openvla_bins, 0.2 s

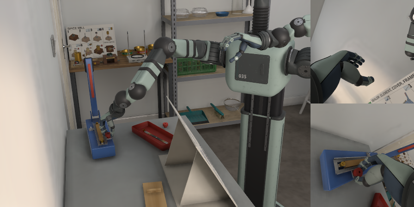R -201 128 1511, 3 92 38, -76 -23 61, 21, tips 10 22 104, 20 56 105, 6 55 105, -8 36 47. L 246 -171 1212, -71 71 3, 63 62 47, 49, tips 12 -8 104, 17 -70 105, 4 -70 105, -11 -71 102. Base. Camera 755, -4 -93 -37

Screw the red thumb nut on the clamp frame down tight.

128 128 128 127 96 115 69 128 127 128 128 129 128 128 129 128 128 128 128 128 128 128 128 128 128 156 128 128 128 128 128 128 128 128 128 128 128 128 128 128 128
